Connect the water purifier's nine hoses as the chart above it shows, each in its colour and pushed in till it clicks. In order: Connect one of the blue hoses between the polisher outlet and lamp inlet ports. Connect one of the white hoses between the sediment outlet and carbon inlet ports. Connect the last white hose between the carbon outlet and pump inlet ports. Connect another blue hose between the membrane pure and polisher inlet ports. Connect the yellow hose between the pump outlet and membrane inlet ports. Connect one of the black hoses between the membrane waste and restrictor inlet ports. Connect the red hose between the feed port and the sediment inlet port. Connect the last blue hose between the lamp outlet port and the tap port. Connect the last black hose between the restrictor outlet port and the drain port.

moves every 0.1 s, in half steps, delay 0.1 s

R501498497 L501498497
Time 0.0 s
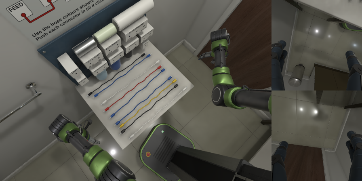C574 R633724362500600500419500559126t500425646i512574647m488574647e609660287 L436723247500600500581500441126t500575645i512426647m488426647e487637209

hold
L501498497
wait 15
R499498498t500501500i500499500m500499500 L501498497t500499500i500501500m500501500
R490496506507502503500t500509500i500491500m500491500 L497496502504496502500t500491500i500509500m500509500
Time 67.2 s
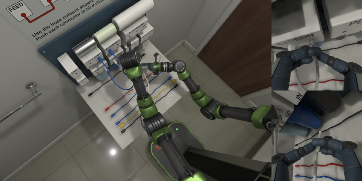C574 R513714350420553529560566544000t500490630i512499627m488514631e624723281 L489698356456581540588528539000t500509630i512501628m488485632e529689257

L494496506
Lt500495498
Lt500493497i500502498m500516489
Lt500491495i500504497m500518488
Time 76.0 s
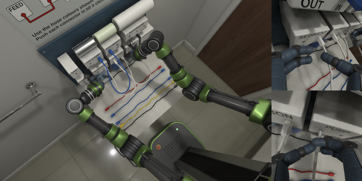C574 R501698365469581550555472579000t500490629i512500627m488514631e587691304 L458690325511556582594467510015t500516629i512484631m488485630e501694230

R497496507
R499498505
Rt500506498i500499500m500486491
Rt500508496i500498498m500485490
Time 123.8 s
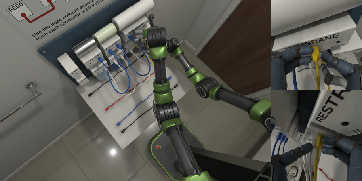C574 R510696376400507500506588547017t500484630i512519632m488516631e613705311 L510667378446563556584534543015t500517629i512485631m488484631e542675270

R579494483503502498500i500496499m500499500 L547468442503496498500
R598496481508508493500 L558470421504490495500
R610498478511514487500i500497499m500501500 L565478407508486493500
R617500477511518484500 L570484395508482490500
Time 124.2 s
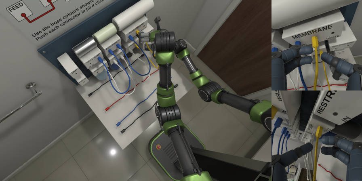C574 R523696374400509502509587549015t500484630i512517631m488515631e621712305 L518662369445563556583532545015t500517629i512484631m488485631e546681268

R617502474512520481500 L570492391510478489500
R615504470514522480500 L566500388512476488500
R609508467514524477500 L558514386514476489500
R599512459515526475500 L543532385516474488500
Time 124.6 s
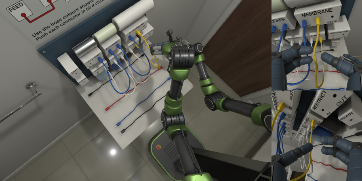C574 R541697371403518513523582553015t500484630i512516631m488516630e633721292 L529660353443563554580525555015t500517629i512484631m488485631e554692262

R587514450516528472500 L524552388516472488500
R571516443515528470500 L504570395516472488500
R553518440513526471500 L489584404516472488500
R536520439510524473500 L475594415517474490500
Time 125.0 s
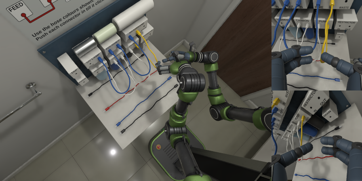C574 R561700363412533534547570554015t500484630i512516631m488516631e640727277 L536668331439561550570511570015t500517629i512484631m488485631e559707248

R523522444510522473500 L464598424515476491500
R515524451510522473500 L455598429514478492500
R509526464514524473500 L445594432512478493500
R501528478517524474500 L436588433510478494500
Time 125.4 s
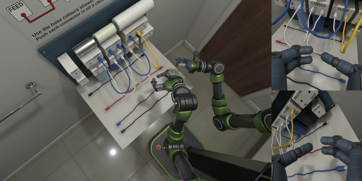C574 R566704353425545549566557549015t500484630i512516631m488516630e644729262 L531686317436561547559500581015t500517629i512484631m488485631e559721225

R497530495521526473500 L430580435508480493500
R493532509523526472500 L424572436505480492500
R491532520524526474500 L423564439501482495500
R488532531524526474500 L421556442500482496500
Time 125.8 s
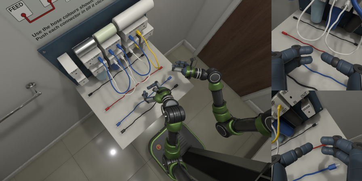C574 R567709352440549563580541544015t500484630i512516631m488516630e647729255 L520699306433561543549493587015t500517629i512484631m488485631e558727205

R486532539524526474500 L423548446500484496500
R484532543524526474500 L422544449497486495500
R484530547524526474500 L422540449497486495500
R483530550526526473500 L422536451497486495500
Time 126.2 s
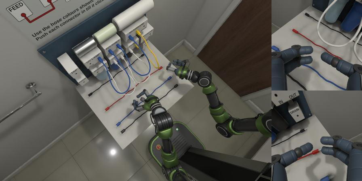C574 R565716359462546580593518533015t500484630i512516631m488516630e647729256 L504711295431564535539492592015t500517629i512484631m488485631e558729195

R481530554526528473500 L423532453494486494500
R480530556524528474500 L422530456494488494500
R479530559522528475500 L421528459494488494500
R475532559522528475500 L420528460494488494500
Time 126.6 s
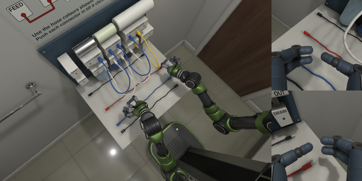C574 R562721368481539590598500520015t500484630i512516631m488516630e643729261 L491716288431567528532493595015t500517629i512484631m488485631e558729193

R468534559520530474500 L416528464494486494500
R461534559515534475500 L410530470492484495500
R447534555507534477500 L403534486492482495500
R430536551500536481500 L395538505493478497500
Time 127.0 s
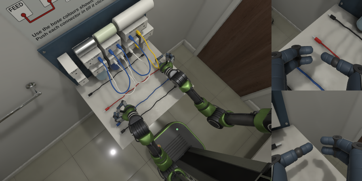C574 R558727380504528596599483501015t500484630i512516631m488516630e632727270 L476722281432571520524495597015t500517629i512484631m488485631e554729195

R414532535489532490500 L396540530493476500500
R403524517479528501500 L403540556494474501500
R399516495471520510500 L421534578493474504500
R403510482467514520500 L440526590494476506500
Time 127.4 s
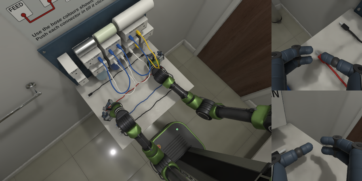C574 R545734388527527592594473481015t500484630i512516631m488516630e612720282 L457730282432573507510500599015t500517629i512484631m488485631e545726205

R410506470464508526500 L457520596494480506500
R418502465465504531500 L469516596497482507500
R429500463469504530500 L479512590499484505500
R440498466473502528500 L486508578499488505500
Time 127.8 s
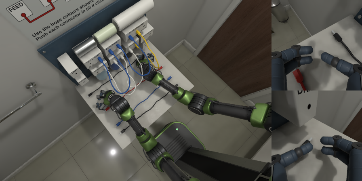C574 R525737384529551581596481477015t500484630i512516631m488516630e599711288 L445735300430571493494504600015t500517629i512484631m488485631e536719220

R452496471478502522500 L493506565499492505500
R465496477483500518500 L497504549499494505500
R478498483488500512500 L501500532
hold
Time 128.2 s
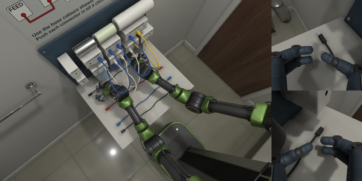C574 R515737378521566572597492478015t500484630i512516631m488516630e594707289 L442737312429569487487505599015t500517629i512484631m488485631e532713231

R498498497
hold
L502498499
hold
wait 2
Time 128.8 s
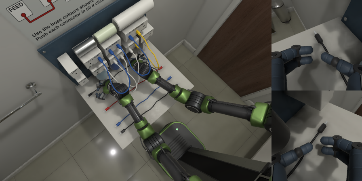C574 R514737377520569570597494478015t500484630i512516631m488516630e594707289 L442737314428568486486505599015t500517629i512484631m488485631e531712233

R505498501 L503500501
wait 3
R502498499
hold
R503498501 L499498498500498500500
R506500510498500497500 L488500500496498498500
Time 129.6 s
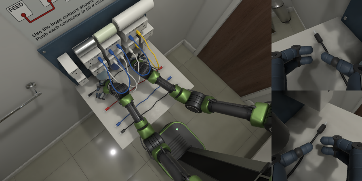C574 R514737377520569570597494478015t500484630i512516631m488516630e594707289 L442737314428568486486505599015t500517629i512484631m488485631e531712233

R512504523496500493500 L475502501491496496500
R519510543493500485500 L457508502485494495500
R523516554491500482500 L445516502481494492500
R525524557491500482500 L440524501481494492500
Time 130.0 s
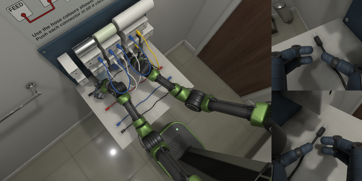C574 R516738381523569569597489478015t500484630i512516631m488516630e593705292 L438738315430569481484510598015t500517629i512484631m488485631e528708236

R527534565492506484500 L445530502483494491500
R520538560495510487500 L464532506
R508528537t500498500 L480526505493498497500
R506514506t500499500 L495514496
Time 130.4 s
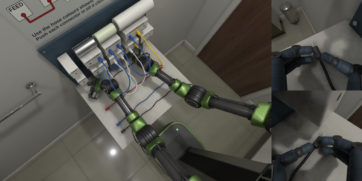C574 R520743390528569567596480481015t500484630i512516631m488516630e591699298 L428743315434570472481521596015t500517629i512484631m488485631e520698244

R507502491 L504502491
R505502490m500500501 L507502491
Lm500499501
hold
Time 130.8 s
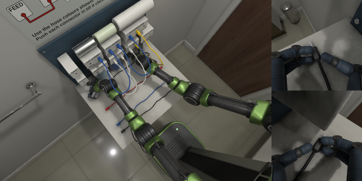C574 R520745391530569566595478479016t500483630i512516631m488516630e590698299 L428745314434569471481522596015t500517629i512484631m488486630e519697244

Rt500504500i500496500m500496500 Lt500496500i500504500m500503501
Rt500505500i500495500m500495500 Lt500495500i500505500m500504501
Rt500505500i500495500 Li500505500
Rt500499500i500495500m500500499 Lt500501500i500505500m500499500
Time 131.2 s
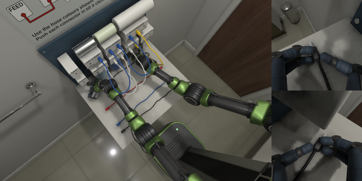C574 R520745391530569566595478479012t500485630i512513631m488515631e590698299 L428745314434569471481522596011t500514629i512487631m488485631e519697244

Ri500495500 L499504498i500505500m500500499
Rt500499499i500495500 Li500505500
Ri500495500 Li500505500
R503502498t500508496i500496498m500496499 Lt500496498i500501499m500502499
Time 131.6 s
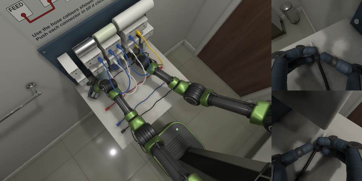C574 R520746391530569566595478479010t500485630i512508630m488515630e589698299 L427745315434569471481522596010t500515630i512492630m488485630e519697244

Rt500515491i500492495m500490496 Lt500488493i500506496m500508496
Rt500519486i500489492m500486493 Lt500482488i500510493m500513493
Rt500515489i500491494m500485492 Lt500484488i500511493m500515493
Rt500512493i500493496m500482491 Lt500487492i500507496m500517492
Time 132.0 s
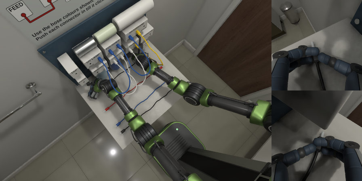C574 R520746391530569566595478479000t500492626i512501626m488516630e590698299 L427745315434569471481522596001t500509626i512498627m488485630e519697244

Rt500510495m500482490 Lt500490495i500505498m500518491
Li500505498
Rm500481489 Lm500518490
hold
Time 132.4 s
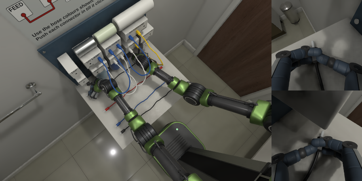C574 R520746391530569566595478479000t500493625i512499626m488516630e589698299 L427745315434570471481522596000t500508625i512501625m488485630e519697244

hold
R506500494 L508500493t500489494i500505497m500519489
R510496489 L515496486502500499500
R511492484501500502500 L524490478506500499500
R513486483505498504500 L534482470510500497500
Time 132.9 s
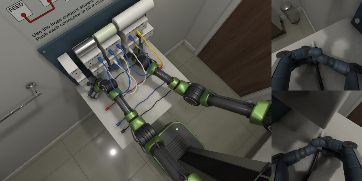C574 R520745390530569565595478479000t500492625i512498626m488515631e590699299 L428745314435570471481522596000t500508626i512502626m488485631e520698243

R511482484509498507500t500508498i500497499m500483490 L546474463516498495500t500490495
R510482485512498509500t500504500i500500501m500486491 L558470456520498495500t500493498i500503499m500517490
R507484489516496511500t500501502i500502501m500488492 L566470451526496493500t500491497i500504498m500518489
R507486491520496514500 L571468448533494492500t500489494i500505496m500519487
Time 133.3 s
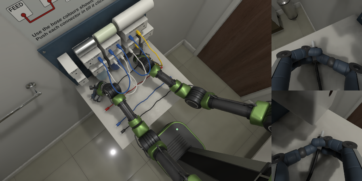C574 R522743388528568568596482479000t500492626i512499626m488516631e594704295 L434742309436573476481515597000t500508626i512502626m488486631e526708234

R508486493521494515500t500503499 L577468446538492489500t500488492i500506495m500520486
R507486491522494517500t500505498i500499500m500487493 L581466444541490487500t500487492i500507495m500521485
R508488493525492518500 L582466446541488487500t500488493
R506490494525490518500 L582468446541488487500t500488494
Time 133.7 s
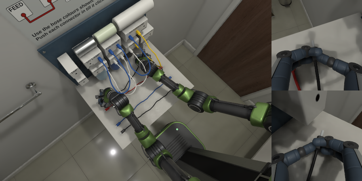C574 R523741387519561577598494481001t500489629i512501627m488514630e600711290 L449736299442581493478493597000t500508627i512502626m488485631e536719221

R509490495524488521500t500507496i500498499 L587466447541488487500
R513486495522484522500t500506497i500499499 L596464447541488487500
R520484490521478523500 L607458452539492488500
R527480486516474523500 L613454460533498489500
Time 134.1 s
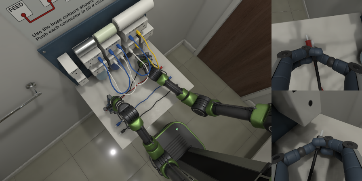C574 R523739386508552585599507487000t500489629i512500628m488514630e608717285 L463731291448585508471473592000t500507627i512502627m488485631e546726206

R537478480511470522500t500507496m500488492 L616452472524506493500m500522484
R546476475506466517500t500506498m500488493 L614454483514514496500
R558474465499462514500t500508496i500499499m500487492 L612456496504524500500
R567472453496458512500t500510495i500497498m500486491 L609456507498530501500
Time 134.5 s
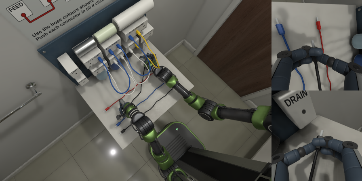C574 R529735383484544588597522507000t500490629i512500627m488514630e621723279 L486722285453584526470457585000t500507627i512502627m488485632e557729194

R576468440492456510500t500512493i500496497m500484490 L604458517492536507500t500489494m500522483
R581468433488456507500t500513491i500495496m500483488 L596460524487540510500
R582470430486458504500t500514490i500494495m500481487 L587462529485540514500
R580472431487460501500i500493496 L583460534483540515500
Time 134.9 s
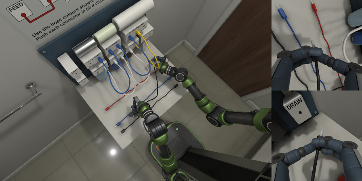C574 R541730373459546579591529530000t500491629i512499627m488515631e635728270 L504715287456584532490459591000t500507627i512502627m488485631e559729192

R576472436487462501500m500480486 L580458540483540515500
R572472438486462504500t500513492 L581454545483540515500t500491497i500505497
R567470441486462504500 L583446553484540516500
R562470444485464507500 L585440561484540516500t500493498i500504497m500521484
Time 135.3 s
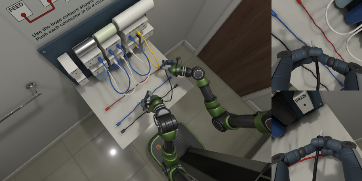C574 R553725362443550565582533546000t500492628i512498626m488515631e643729263 L517708293456583534513468594000t500508627i512502627m488485631e557728200

R553468452486468508500 L583434569485538518500t500494498i500503497m500519485
R544468460486470511500 L579430574486536515500t500497500i500500499m500516489
R531470470485474514500 L575426578488534514500m500515490
R522470478485478514500 L572422581489532513500i500500499
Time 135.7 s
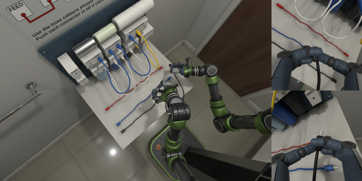C574 R564720353428551548569541560000t500492628i512497626m488515630e644729262 L532698305455581537539480590000t500508628i512502628m488486631e558723219

R512472486486482515500 L567422584489528513500
R504470491485484518500t500510495i500496497m500481487 L560420585491524512500t500495497m500515489
R496472498486486520500t500506498i500499499m500483489 L557420587493522511500t500494497
R488470503486488523500t500503501i500501501m500486491 L554420589492522510500t500495498m500515490
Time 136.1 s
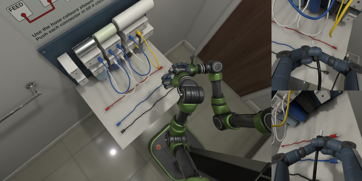C574 R567714349417546532555554564000t500491628i512497626m488515631e644729265 L546682322455580540558493581000t500510630i512501628m488486631e561712241

R482468509486490523500t500503500 L548422592490524511500
R477468512484490524500t500504499 L542422596490524511500t500494498m500515490
R468464521482488525500 L531428603491526512500t500492496i500503498m500516489
R460462531480488526500 L518434608489526513500t500490494i500504497m500518487
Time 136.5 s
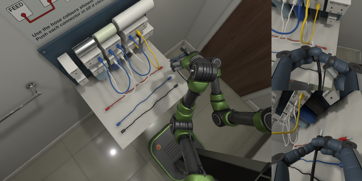C574 R564708350409537521542567562000t500490630i512499628m488514631e643728270 L555668340455579541569502572000t500510630i512501628m488486631e566696258

R446458549478486525500 L492454610488528514500t500488492i500506496m500519486
R431458565475486524500 L462476607485530514500t500487491i500506495m500520485
R420460576475486520500 L429506592486528511500t500486491i500507495m500522484
R417464583479488515500t500507497i500499499 L406532573486524508500
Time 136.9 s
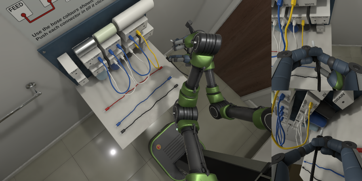C574 R555701358403524509525580554000t500490630i512499628m488514631e638725283 L555659360454579541579515559000t500509628i512502627m488486631e564678271

R417468583483488510500t500509495i500498498m500485490 L395546558488520507500t500487493
R420472581485490509500t500511494i500496497m500483489 L393550551488518507500
R429476573487492505500t500512492i500495496m500482487 L406542545491514505500
R441482561490496503500t500514491i500494495m500481486 L423532542493512504500
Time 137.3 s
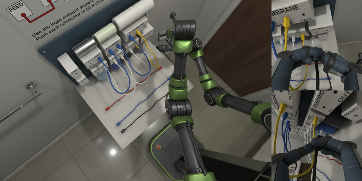C574 R540695374401516498513588545000t500490630i512499627m488514631e628716303 L538666373456580540585524546000t500508628i512503627m488486631e554670274

R455486546494498501500t500515490i500493495m500479485 L445520533
R470490532t500514491 L462508525499504503500
R484494516t500513493i500494496 L479502512t500489495
Rt500509496i500497498m500482487 Lt500492498i500503498m500520486
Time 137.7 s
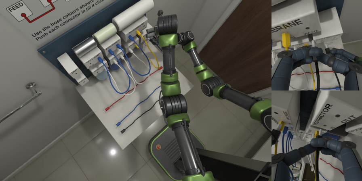C574 R531693383401514494510591541000t500492628i512497627m488515631e622706314 L527671380456581539587528541000t500508628i512503627m488486631e547663276

R497498499t500505499i500500499m500484489 L496498498t500496500i500501499m500517488
Rt500503500i500501500m500486491 Lt500497500i500499500m500515490
hold
Rt500505499
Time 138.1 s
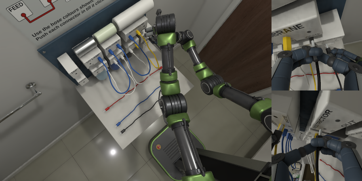C574 R530693385401514495511591541000t500491629i512498627m488514631e621705315 L525671381456580540587528540000t500509629i512502628m488486631e547662276

hold
R500498496
R499498494 L500496493
hold
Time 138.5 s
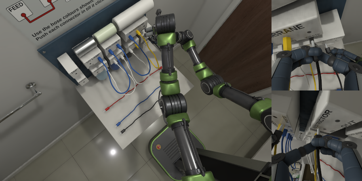C574 R530693385401514495511591541000t500490630i512499628m488514631e621705315 L525671381456580540587528540000t500510630i512501628m488486631e547662276

hold
hold
hold
hold
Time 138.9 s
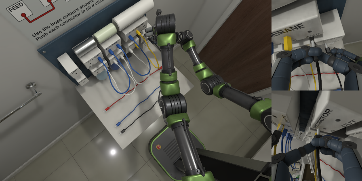C574 R529693384401514495511591541000t500490630i512499628m488514631e621706315 L525671381456580540587528540000t500510630i512501628m488486631e547662276

hold
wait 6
R495506491496502498500 L499490498504504502500
R490514487492506495500 L499482498509508507500
R486520485491508493500 L497478499512508509500
